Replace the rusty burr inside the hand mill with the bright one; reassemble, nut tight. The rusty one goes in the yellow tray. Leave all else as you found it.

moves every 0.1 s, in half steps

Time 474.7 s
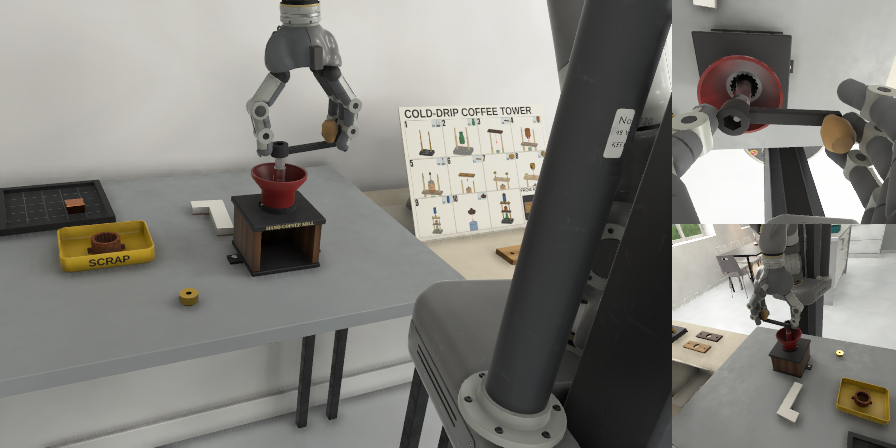C525 R496570472511599504590489542106t500432675i530553678m500561678r470552678e551469399

R502500502
R504500501
R504500501
R504500501497500505500
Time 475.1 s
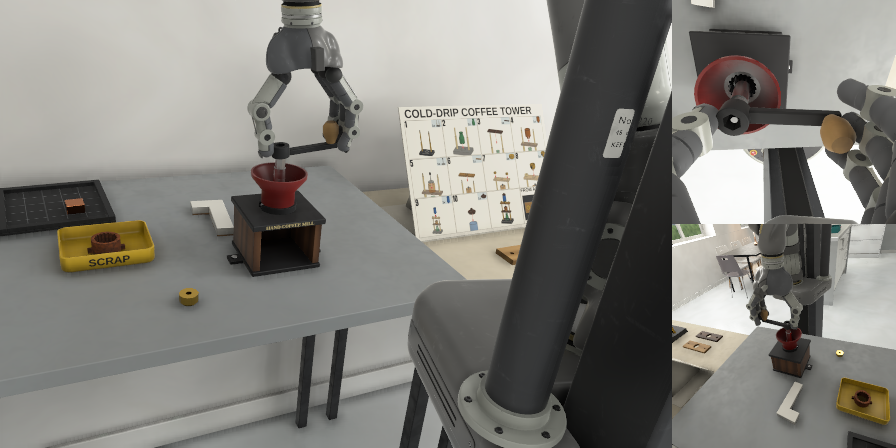C525 R497570473510599504590489542106t500431675i530553678m500561678r470552678e551469399

R505502503496500511500
R505504503494500513500
R504504501494500511500
R502504502497500507500
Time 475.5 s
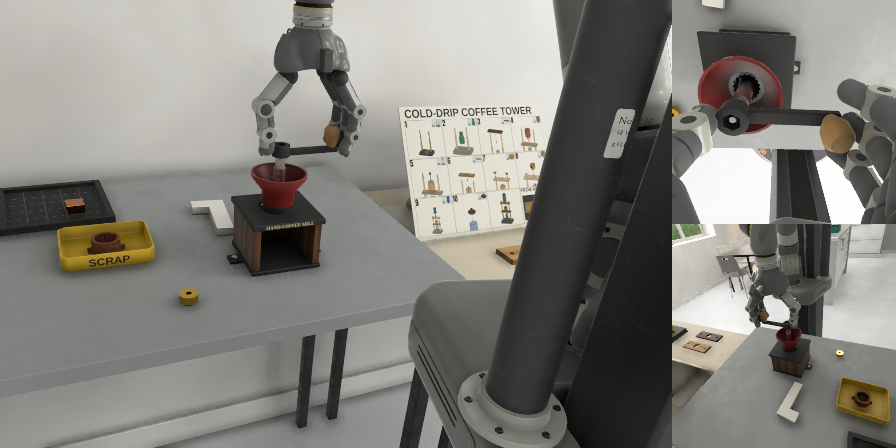C525 R497571473502600500591498542106t500431675i530553678m500561678r470552678e554468400

hold
hold
R502500498
hold
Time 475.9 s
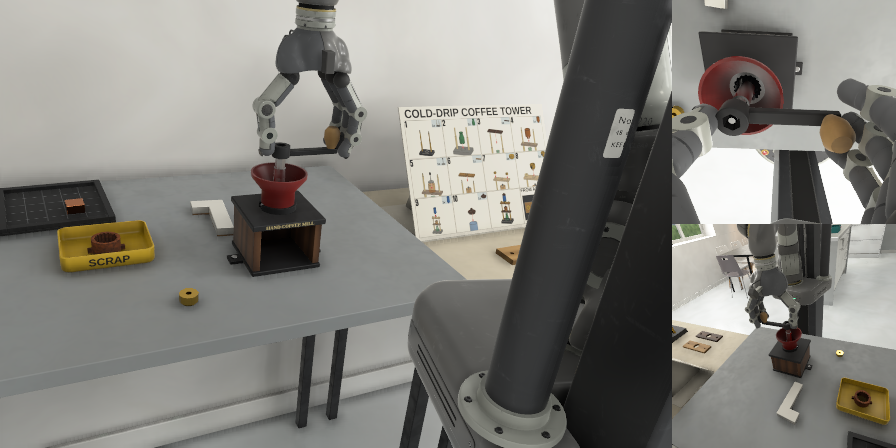C525 R498571473501600500591499542106t500431675i530553678m500561678r470552678e554468400

R500500500
R498500502
hold
R500500500
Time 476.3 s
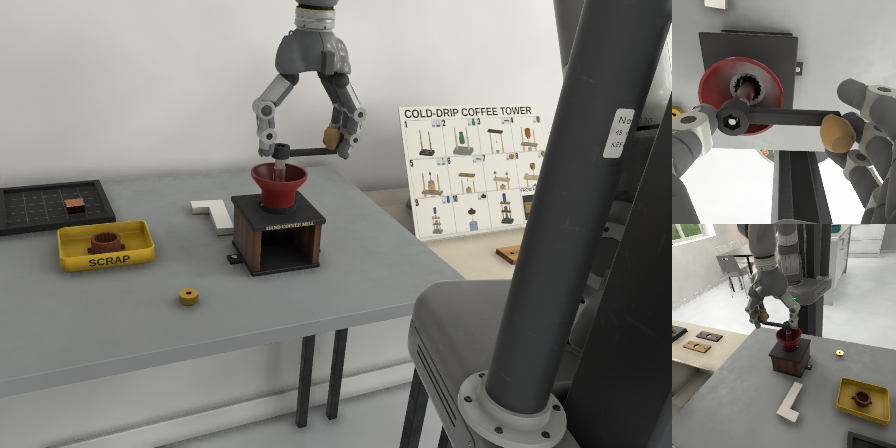C525 R497572473501600500591499542106t500431675i530553678m500561678r470552678e554468400

hold
hold
R502504500
R502510500
R500512500
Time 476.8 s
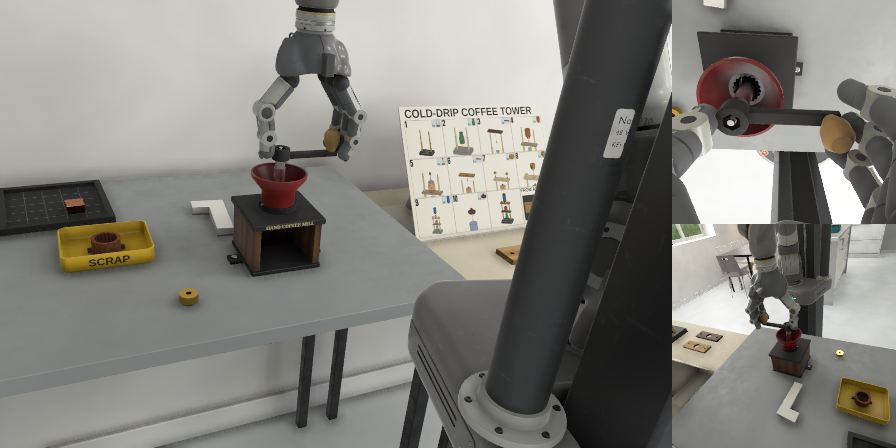C525 R497573473501600500591499542106t500431675i530553678m500561678r470552678e554468400

R500512500
R500512500502500502500
R500510500
hold
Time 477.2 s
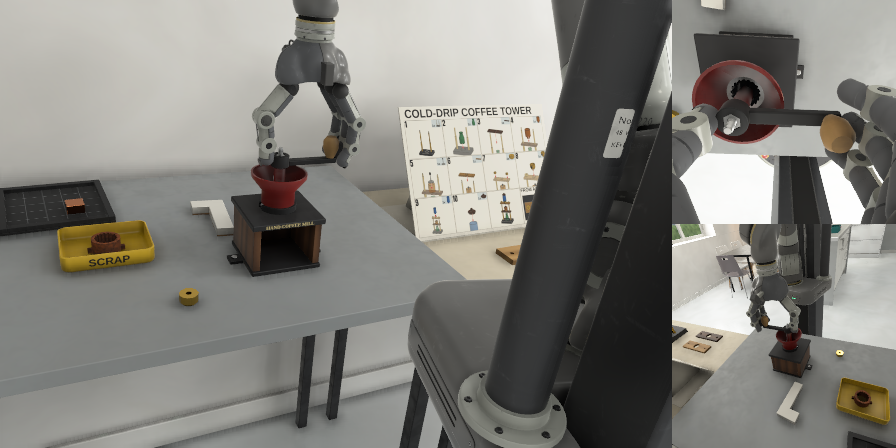C525 R497575473501600501591499542106t500431675i530553678m500561678r470552678e553469401

R500502500
hold
hold
Rt500504501m500495500
R502496500t500501500m500498500
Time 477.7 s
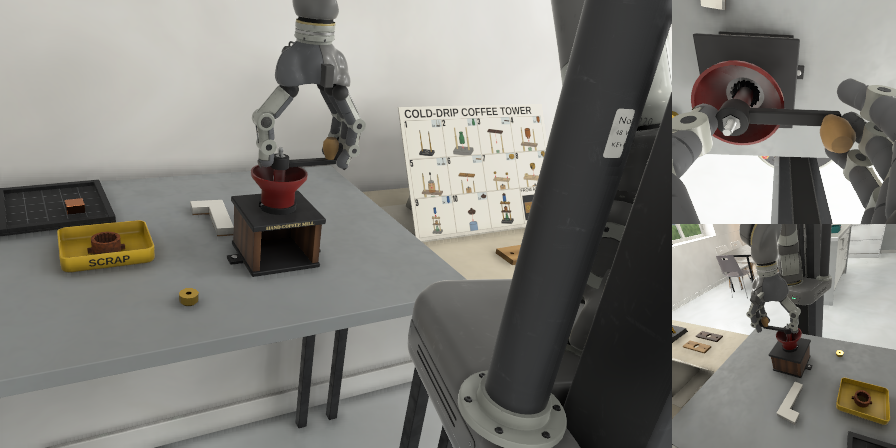C525 R497576473500600501591499542107t500431675i530553678m500561678r470552678e553469401

Rt500499500i500501500m500501500r500501500
R500496500t500498500i500503500m500502500r500503500
R500486500t500497500i500504500m500503500r500504500
R500470498t500496500i500505500m500504500r500505500
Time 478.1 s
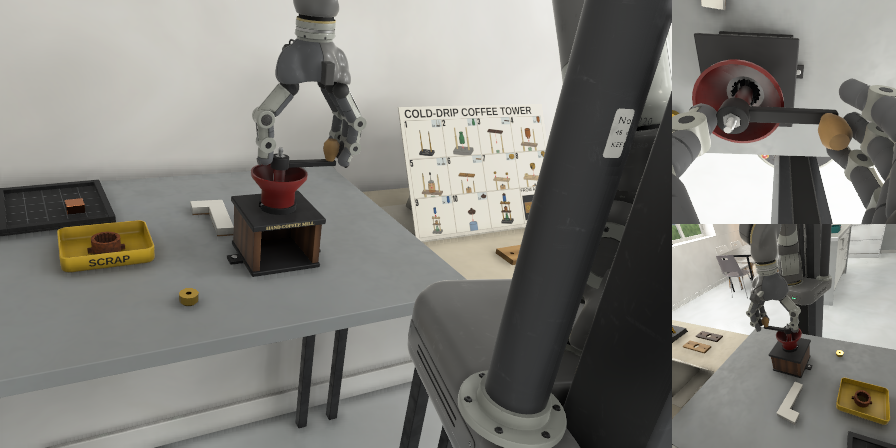C525 R497574473500600501591499542112t500429675i530555678m500564678r470555678e554468400

R495446493500494500500t500492500i500516500m500512500r500516500
R485428482500486500500i500517500m500515500r500517500
R462434456500472500500t500497501m500508500r500513500
R441452429500456498500t500501501m500499500
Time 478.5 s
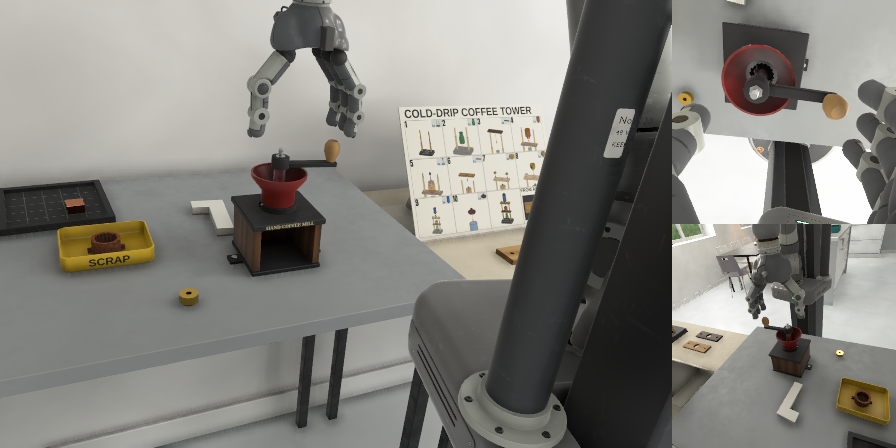C525 R493561468500600501585499552132t500422675i530572678m500577678r470572678e557466396

R429476415500442498500
R428496413498432498500t500501500
R436512422498424500500
R441524429498420500500
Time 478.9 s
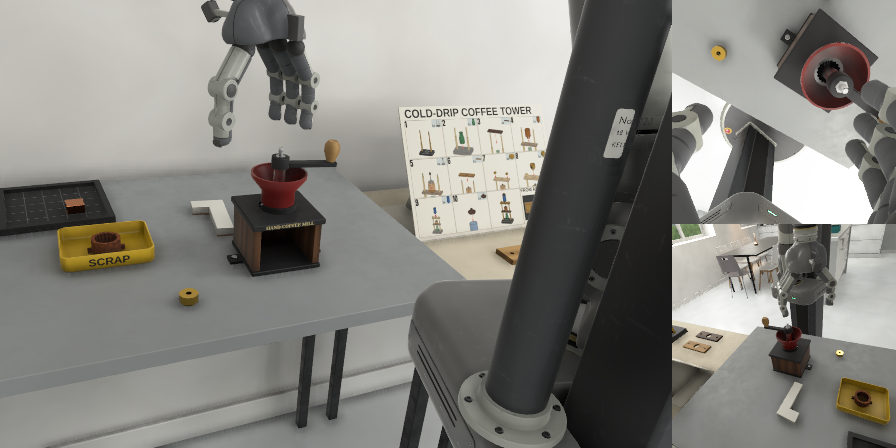C525 R478559450500600501549499587126t500425676i530573678m500574678r470573678e556466393

R446536436498420500500
R452546443498420500500
R459554448500420502500
R464564453500420502500
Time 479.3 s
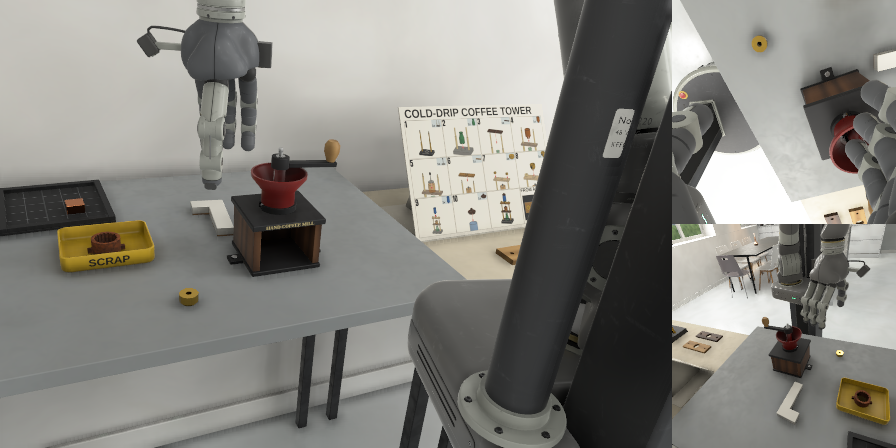C525 R468567438500600501497499600126t500424676i530573678m500574678r470573678e551468394

R467578459498420500500
R470592465498424500500
R475602474500432500500
R484602478500442502500e454524518
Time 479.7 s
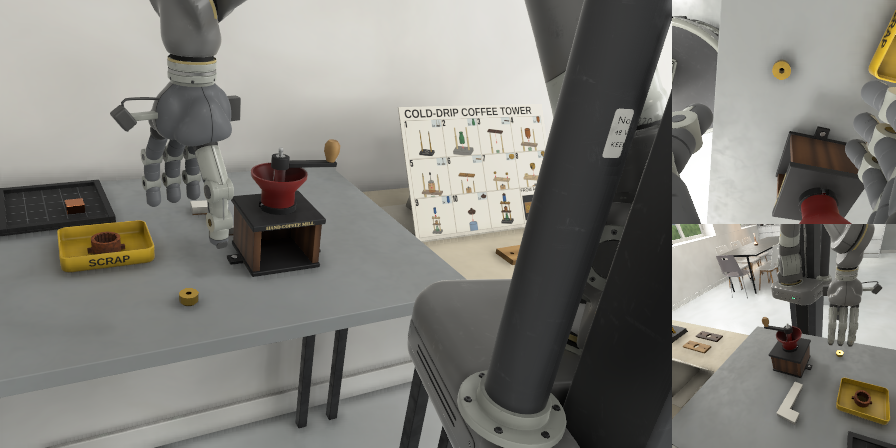C525 R461588429501600501436500577126t500424676i530573678m500574678r470573678e542472398

R492592487498458502500
R495574495500472502500
R500552500500484502500
R500530500500492500500
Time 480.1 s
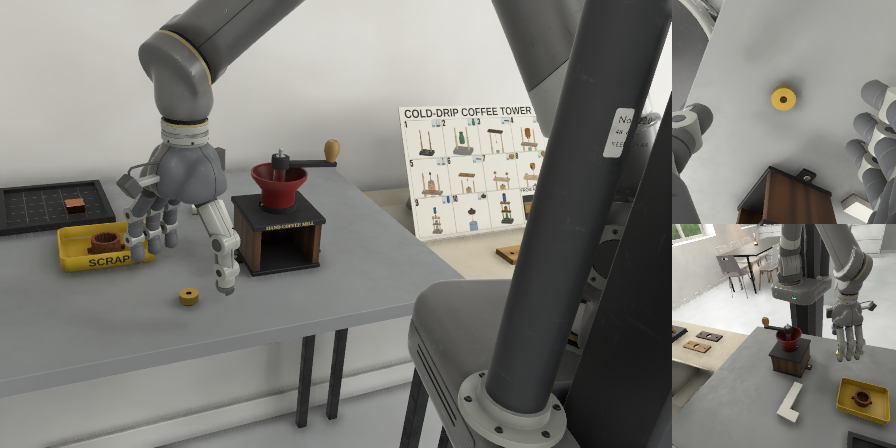C525 R459605427500600500419500559126t500424676i530573678m500574678r470573678e534477402

R502512500500496500500
R500502500
hold
hold
R500502500t500504500i500496500m500495500r500497500
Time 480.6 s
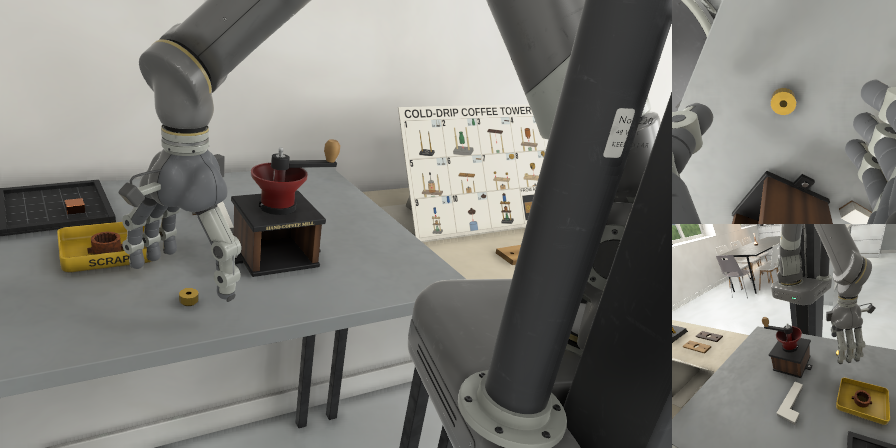C525 R459607427500600500418500558126t500424676i530573678m500574678r470573678e533477402

R500504500t500511500i500489500m500487500r500489500
R502508500t500511500i500488500m500487500r500489500
R502512500t500509500i500488500m500487500r500489500
R500516500t500506500i500488500m500487500r500489500
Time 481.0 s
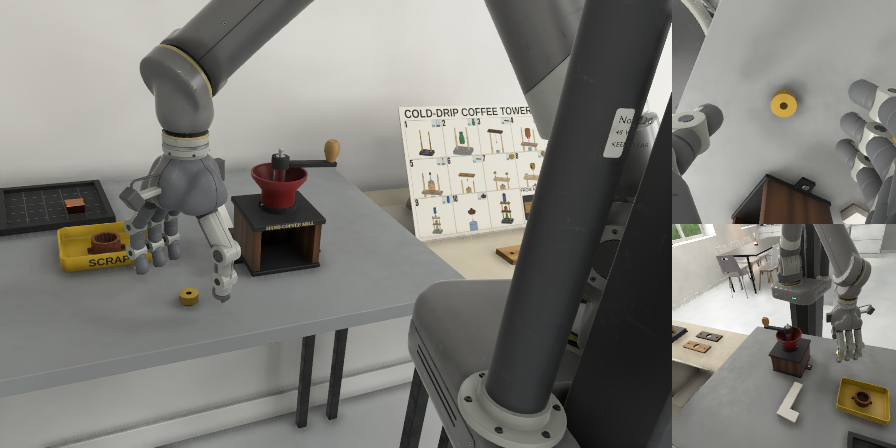C525 R459609427500600500418500558102t500435676i530561678m500560678r470562678e533478402

R500520500t500505500i500488500m500487500r500488500
R500522500t500507500i500488500m500488500r500488500
R500522500t500509500i500488500m500488500r500488500
R500518500t500510500i500488500m500488500r500488500
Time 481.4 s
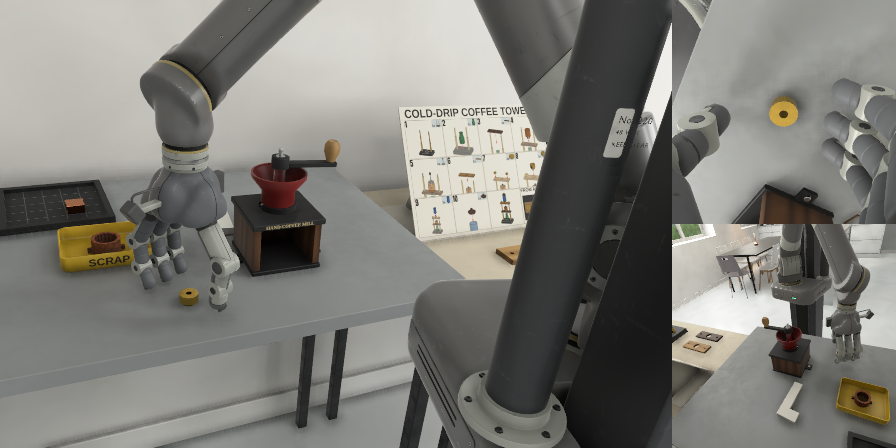C525 R459613427500600500418500558080t500441676i530546678m500544678r470547678e530480404

R500516502t500510500i500488500m500488500r500488500
R500514502t500511500i500488500m500488500r500488500
R500510500t500512500i500488500m500488500r500488500
R500506500t500512500i500488500m500488500r500487500
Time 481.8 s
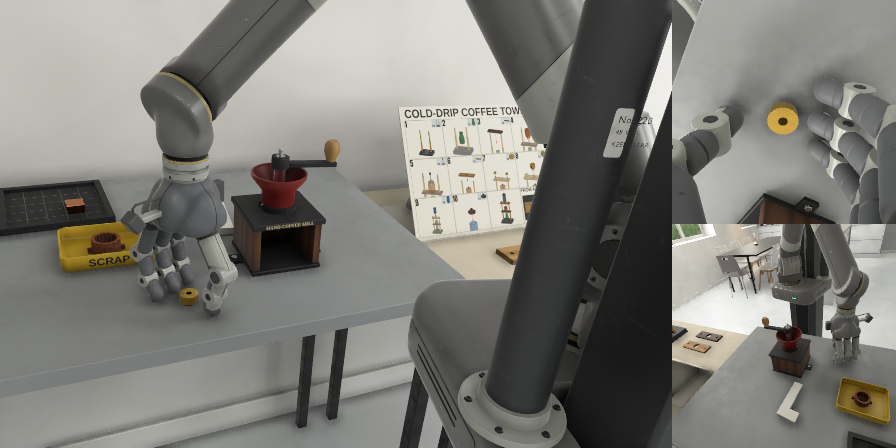C525 R459616427500600500418500558053t500453676i530531678m500530678r470533678e529481404

Rt500512500i500488500m500490500r500487500
R502502500t500512500i500494500m500495500r500494500
Rt500513500i500495500m500496500r500494500
Rt500513500
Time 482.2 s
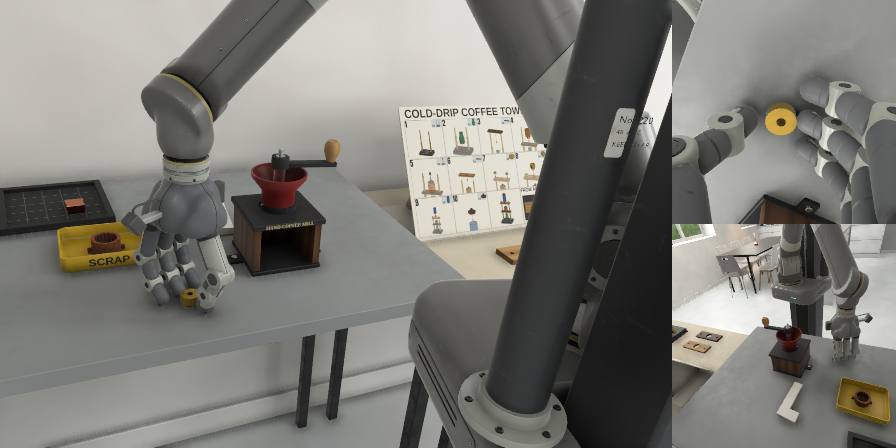C525 R459617427500600500418500558031t500467676i530522678m500521678r470522678e529481404

Rt500506500i500499500m500499500r500499500
Rt500512496i500492498m500492498r500492498
Rt500521491i500487495m500486495r500487495
Rt500524490i500486495m500484495r500486495
